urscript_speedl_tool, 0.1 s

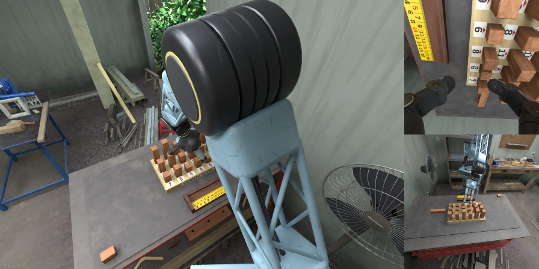R -20 632 588, 29 94 20, -55 -1 83, 50, tips 0 -38 175, 30 123 159, 0 36 178, -30 125 157. Base. Camera 823, 0 65 76, 100 0 0

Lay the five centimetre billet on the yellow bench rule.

speedl(in_tool([0.276, -0.076, -0.104, 0.00, 0.00, 0.00]), a=5)
rq_move(171)
set_thumb([0.000, 0.000, 0.000])
set_index([0.000, 0.000, 0.000])
set_middle([0.000, 0.000, 0.000])
set_ring([0.000, 0.000, 0.000])
set_base([0.000, 0.000, 0.00])
